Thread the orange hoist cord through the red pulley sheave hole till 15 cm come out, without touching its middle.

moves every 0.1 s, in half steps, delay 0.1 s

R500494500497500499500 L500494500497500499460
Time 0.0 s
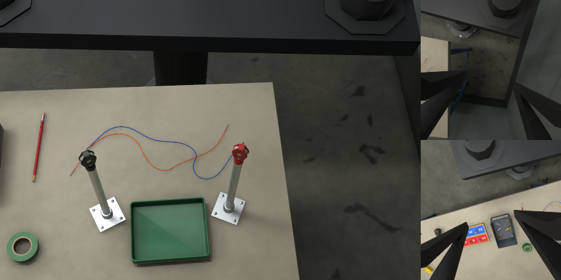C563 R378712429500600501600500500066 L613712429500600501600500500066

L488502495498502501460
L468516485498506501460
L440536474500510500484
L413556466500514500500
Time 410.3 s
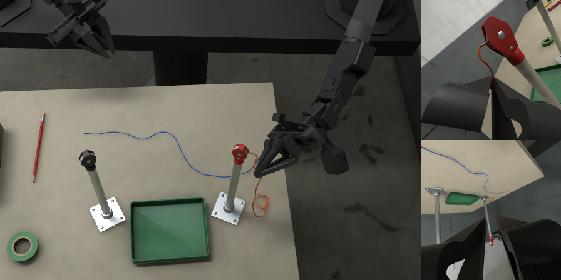C563 R462752421569544443564501577014 L532736344433514427467582547001

L489510510504502512500
L492500506
hold
hold
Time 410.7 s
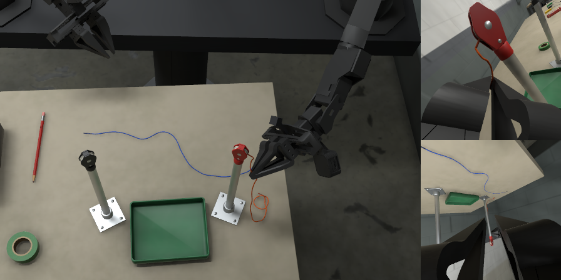C563 R462752421569544443564501577014 L531739345432513428463579549001

hold
hold
hold
hold
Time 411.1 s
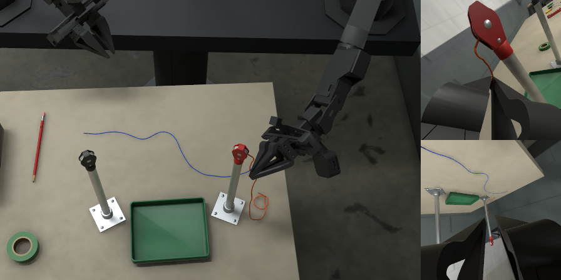C563 R462752421569544443564501577014 L531739345432513428463579549001

hold
hold
hold
hold
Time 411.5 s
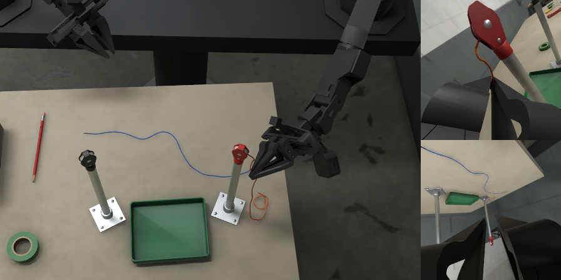C563 R462752421569544443564501577014 L531739345432513428463579549001

hold
hold
hold
hold
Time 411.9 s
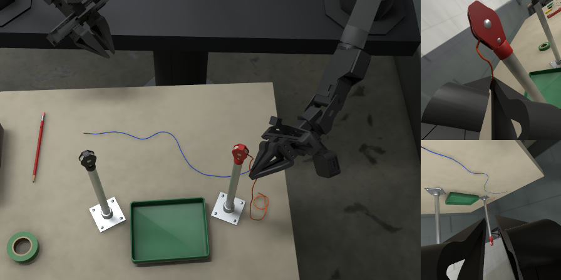C563 R462752421569544443564501577014 L531739345432513428463579549001

hold
hold
hold
hold
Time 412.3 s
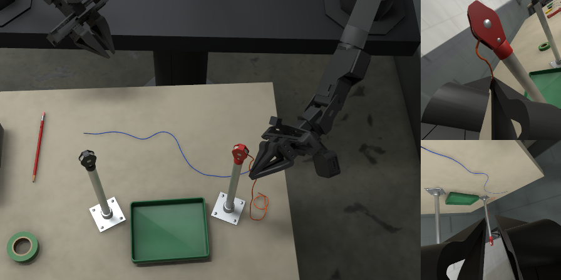C563 R462752421569544443564501577014 L531739345432513428463579549001

hold
hold
hold
hold
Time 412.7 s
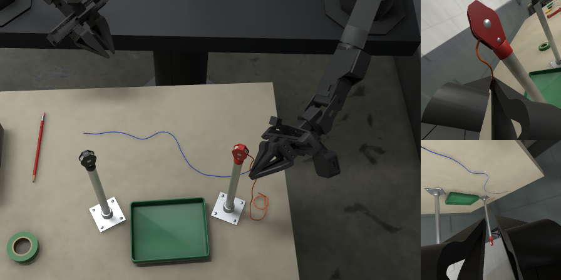C563 R462752421569544443564501577014 L531739345432513428463579549001

hold
hold
hold
hold
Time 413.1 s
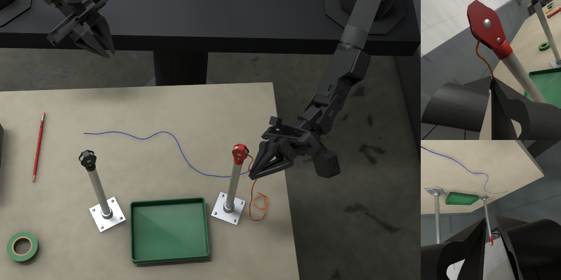C563 R462752421569544443564501577014 L531739345432513428463579549001

hold
hold
hold
hold
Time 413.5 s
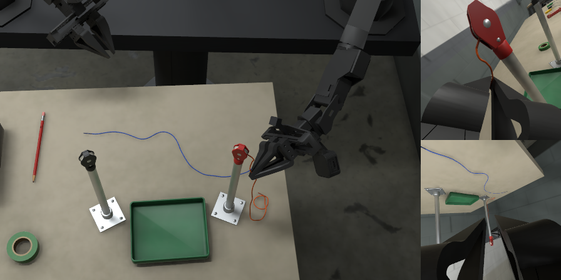C563 R462752421569544443564501577014 L531740345432513428463579549001

hold
hold
hold
hold
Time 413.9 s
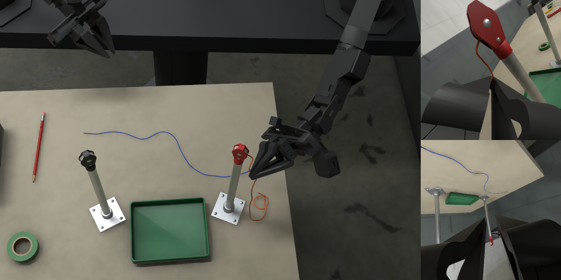C563 R462752421569544443564501577014 L531740345432513428463579549001

hold
hold
hold
L496486502496500502510
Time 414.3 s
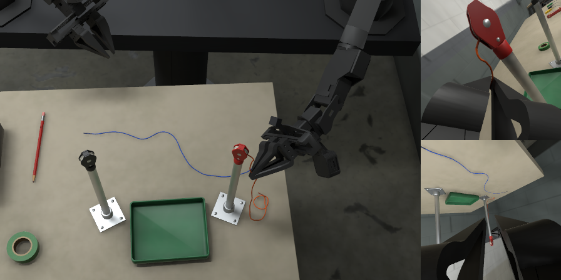C563 R462752421569544443564501577014 L531740345432513428463579549001

hold
hold
L496486505
L496486505498502501500
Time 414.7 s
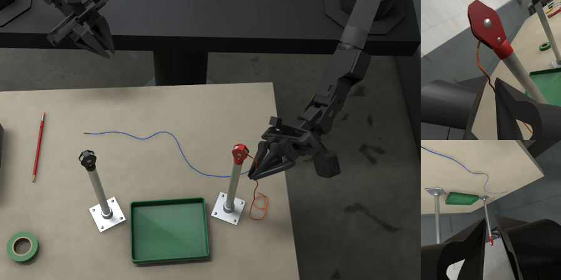C563 R462752421569544443564501577014 L531740345432513428463579549011

L498474505496502502500
L503456505493500504500
L517452520
L535452538
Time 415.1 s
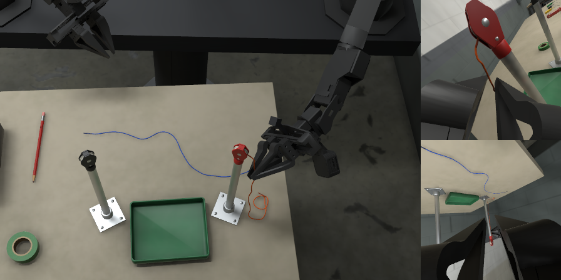C563 R462752421569544443564501577014 L532741345432514428463579550011

L549450556496500497500
L558456565505502488500
L558466569514506479500
L556474570519508470500
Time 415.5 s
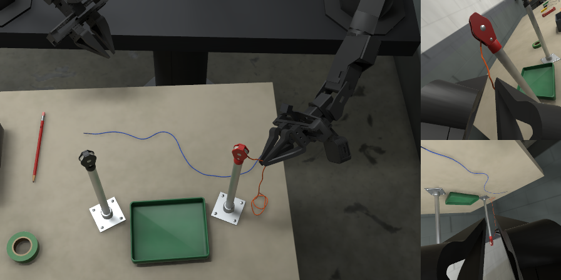C563 R462752421569544443564501577014 L539740354432522430468577555011

L551476561516508469500
L542476552512508471500
L532476537506508477500
L525476528500506482500
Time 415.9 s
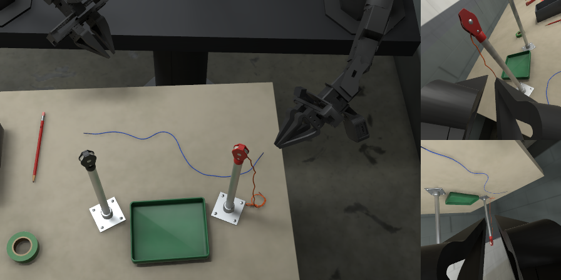C563 R462752421569544443564501577014 L546741363434540437480572566011

L515474517496504488500
L510470511
hold
hold
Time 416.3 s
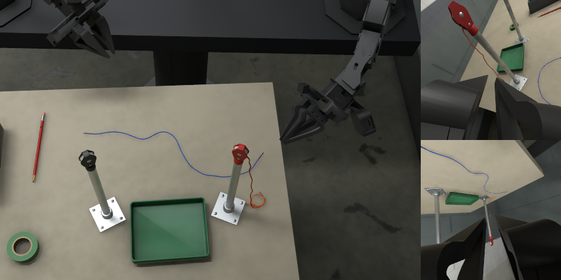C563 R462752421569544443564501577014 L547742365435545439486572568011

hold
hold
hold
hold
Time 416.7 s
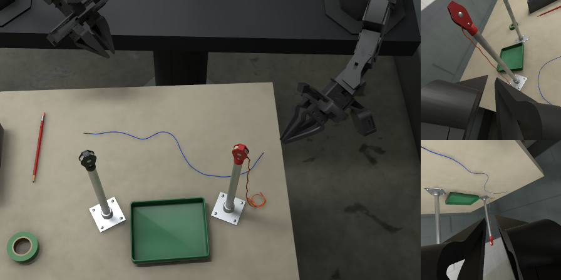C563 R462752421569544443564501577014 L547742365435545439486572568011

hold
hold
hold
hold
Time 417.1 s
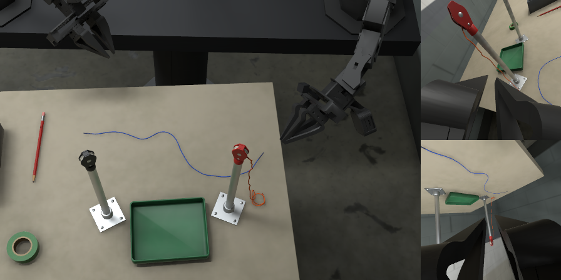C563 R462752421569544443564501577014 L547742365435545439486572568011

hold
hold
hold
hold
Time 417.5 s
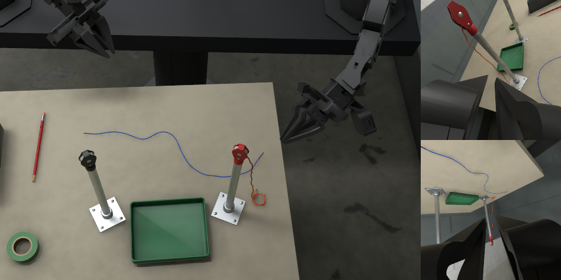C563 R462752421569544443564501577014 L547742365435545439486572568011

hold
hold
hold
hold
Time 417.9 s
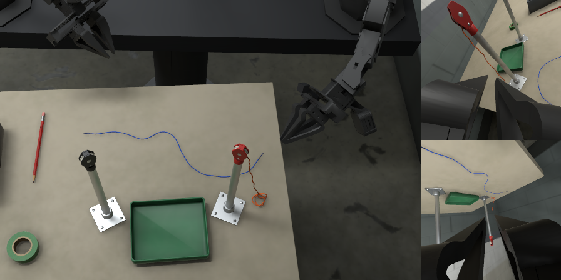C563 R462752421569544443564501577014 L547742365435545439486572568011

hold
hold
hold
hold
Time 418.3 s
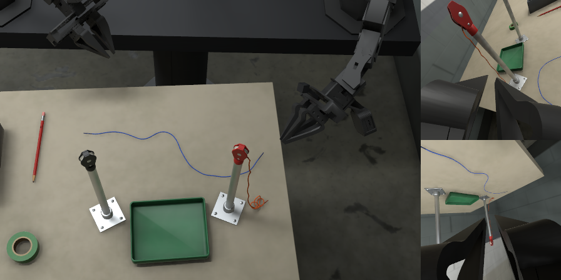C563 R462752421569544443564501577014 L547742365435545439486572568011

hold
hold
hold
hold
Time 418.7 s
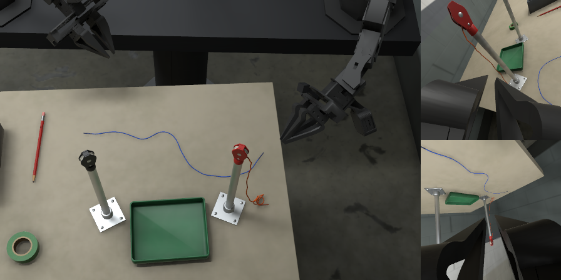C563 R462752421569544443564501577014 L547742365435545439486572568011

hold
hold
hold
hold
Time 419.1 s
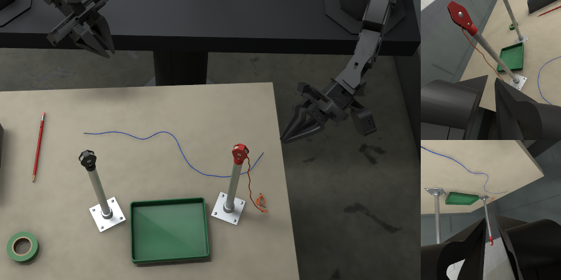C563 R462752421569544443564501577014 L547742365435545439486572568011

hold
hold
hold
hold
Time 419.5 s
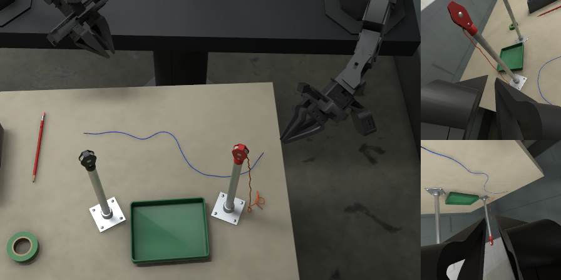C563 R462752421569544443564501577014 L547742365435545439486572568011

hold
hold
hold
hold
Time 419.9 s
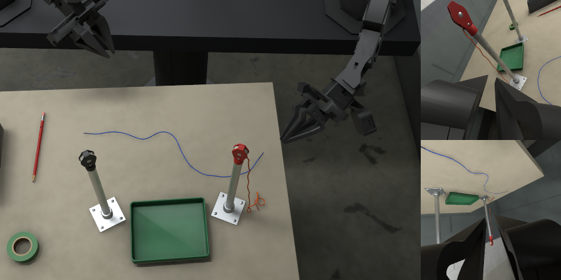C563 R462752421569544443564501577014 L547742365435545439486572568011

hold
hold
hold
hold
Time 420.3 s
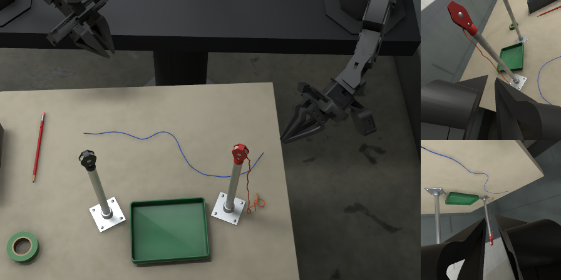C563 R462752421569544443564501577014 L547742365435545439486572568011

hold
hold
hold
hold
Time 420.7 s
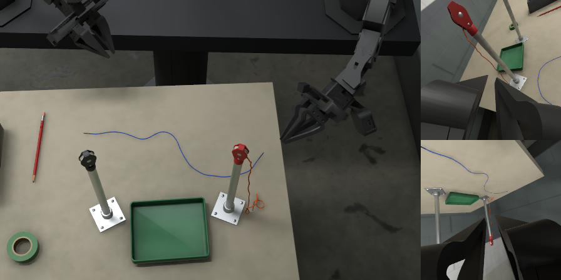C563 R462752421569544443564501577014 L547742365435545439486572568011

hold
hold
hold
hold
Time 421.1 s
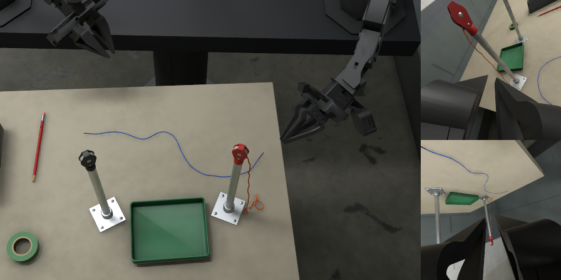C563 R462752421569544443564501577014 L547742365435545439486572568011

hold
hold
hold
hold
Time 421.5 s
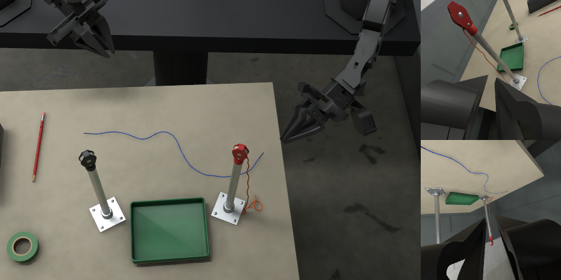C563 R462751421569544443564501577014 L547742365435545439486572568011

hold
hold
hold
hold
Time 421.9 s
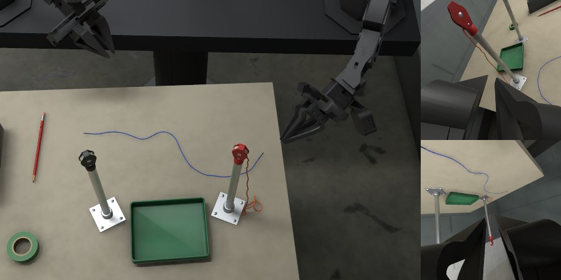C563 R462751421569544443564501577014 L547742365435545439486572568011

hold
hold
hold
hold
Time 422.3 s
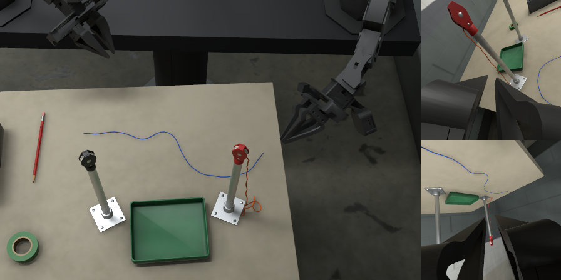C563 R462751421569544443564501577014 L547742365435545439486572568011

hold
hold
hold
hold
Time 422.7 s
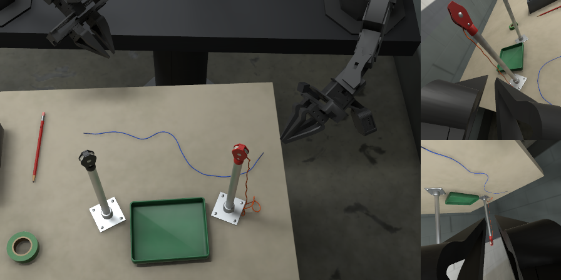C563 R462751421569544443564501577014 L547742365435545439486572568011

hold
hold
hold
hold
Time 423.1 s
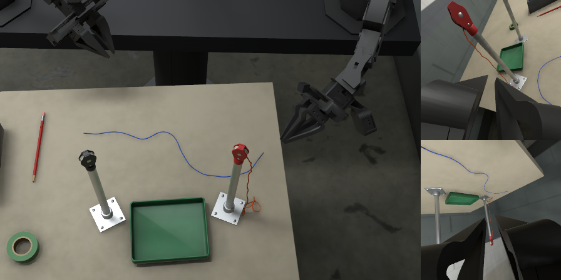C563 R462751421569544443564501577014 L547742365435545439486572568011

hold
hold
hold
hold
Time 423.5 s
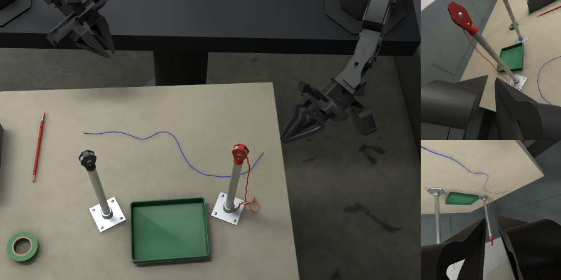C563 R462751421569544443564501577014 L547742365435545439486572568011

hold
hold
hold
hold
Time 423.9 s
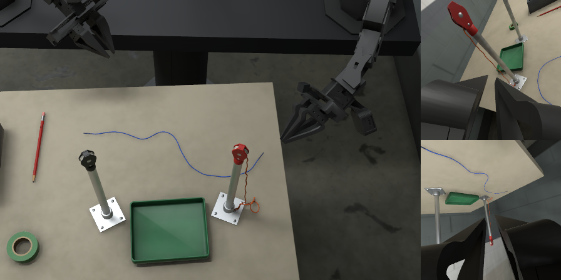C563 R462751421569544443564501577014 L547742365435545439486572568011

hold
hold
hold
hold
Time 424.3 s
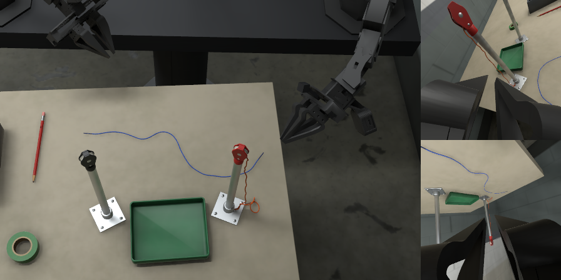C563 R462751421569544443564501577014 L547742365435545439486572568011

hold
hold
hold
hold
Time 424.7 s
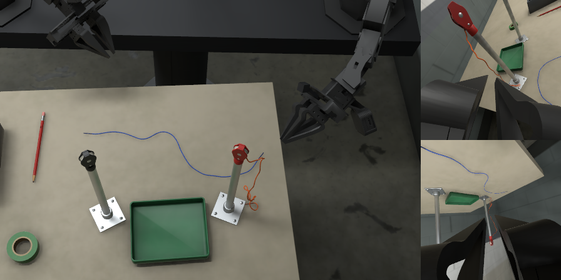C563 R462751421569544443564501577014 L547742365435545439486572568011

hold
hold
hold
hold
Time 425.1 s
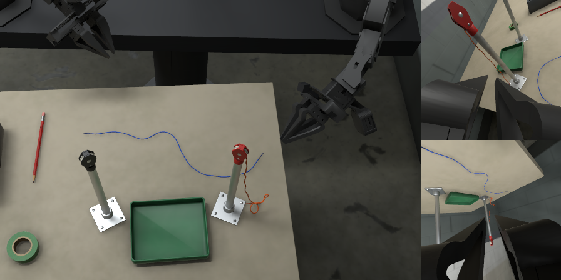C563 R462751421569544443564501577014 L547742365435545439486572568011

hold
hold
hold
hold
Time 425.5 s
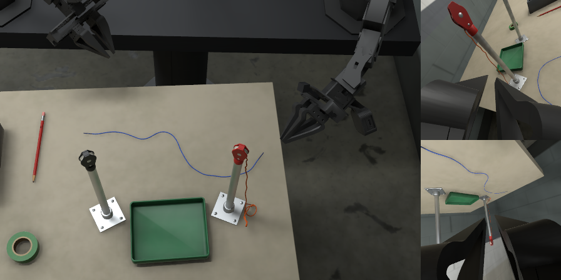C563 R462751421569544443564501577014 L548742365435545439486572568011

hold
hold
hold
hold
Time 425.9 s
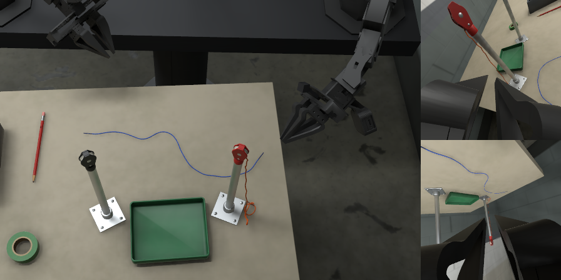C563 R462751421569544443564501577014 L548742365435545439486572568011

hold
hold
hold
hold
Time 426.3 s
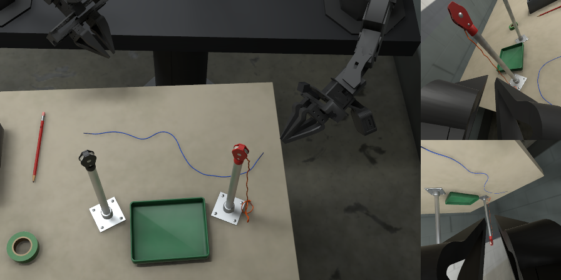C563 R462751421569544443564501577014 L548742365435545439486572568011

hold
hold
hold
hold
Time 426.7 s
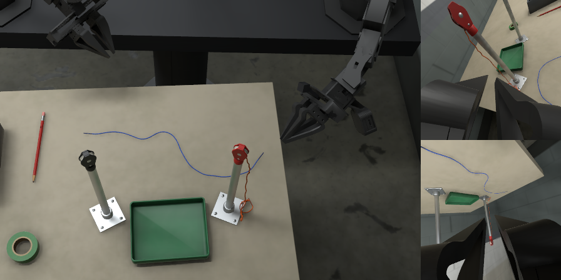C563 R462751421569544443564501577014 L548742365435545439486572568011

hold
hold
hold
hold
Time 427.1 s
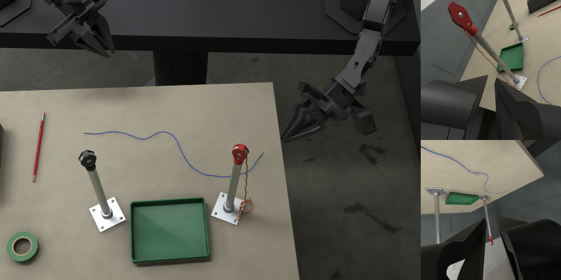C563 R462751421569544443564501577014 L548742365435545439486572568011

hold
hold
hold
hold
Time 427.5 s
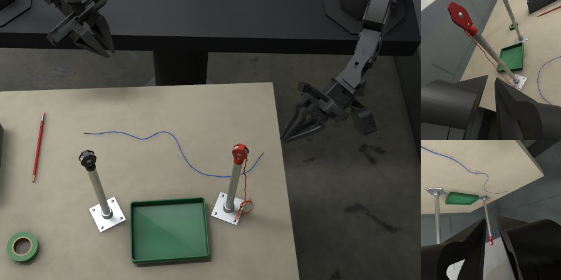C563 R462751421569544443564501577014 L548742365435545439486572568011

hold
hold
hold
hold
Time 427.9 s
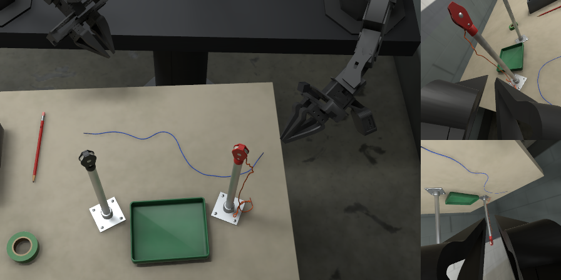C563 R462751421569544443564501577014 L548742365435545439486572568011

hold
hold
hold
hold
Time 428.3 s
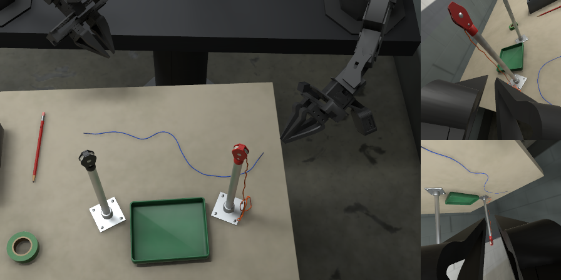C563 R462751421569544443564501577014 L548742365435545439486572568011

hold
hold
hold
hold
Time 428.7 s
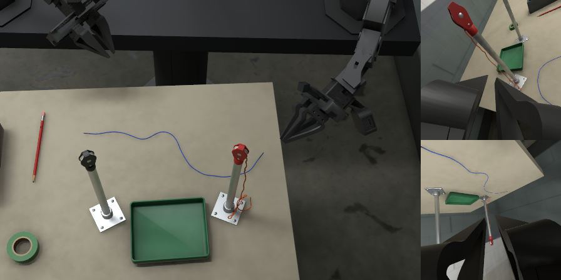C563 R462751421569544443564501577014 L548742365435545439486572568011

hold
hold
L498476496495502503503
L496486493497502504500
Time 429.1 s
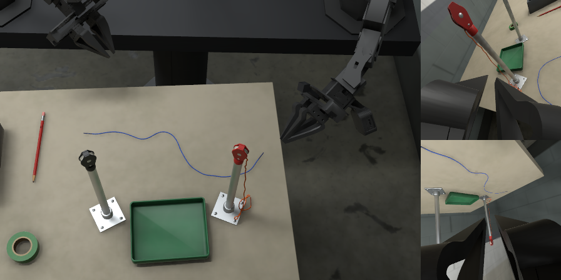C563 R462751421569544443564501577014 L547742365435545439486572568014

L492486488503498514500
L486486482509492527500
L481482480513488538500
L479478481516488544500
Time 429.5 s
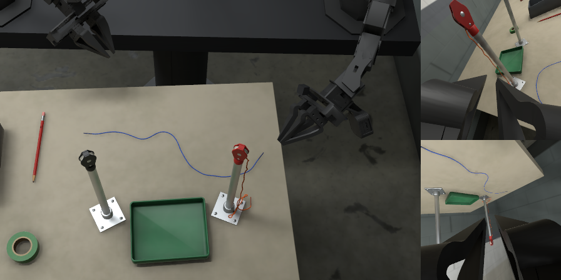C563 R462751421569544443564501577014 L546743364432542439477567571014

L479478481516486545500
L478478480516486545500
L480478479516486545500
L478478480516486544500
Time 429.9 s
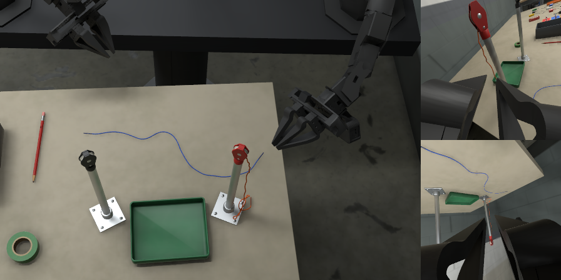C563 R462751421569544443564501577014 L543743361429533438458550575014

L477476480514486545500
L475476481515486546500
L475476481515486546500
L477476480516486545500
